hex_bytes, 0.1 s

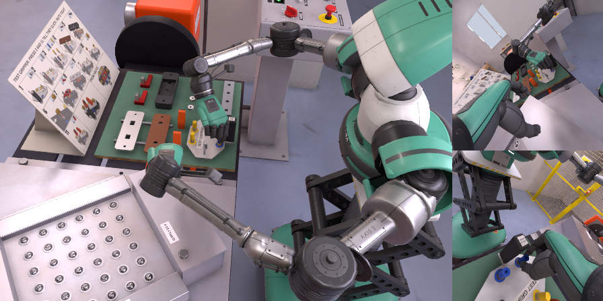R 45 894 892, 8 100 -4, 48 -7 -87, 2, tips 15 35 124, 16 58 125, 7 45 63, -10 43 56, -22 42 51. L -67 772 637, -1 98 21, 2 21 -98, 67, tips 15 -6 125, 24 -88 126, 6 -88 125, -10 -40 66, -21 -39 59. Base. Camera 951, 5 73 68, 100 -7 0

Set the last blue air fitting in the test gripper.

7FC7FE809800800800FFF8008008008008008008008008008008008008008008008008008008008008004BA800800800800800800800800800800800800800800800800800800
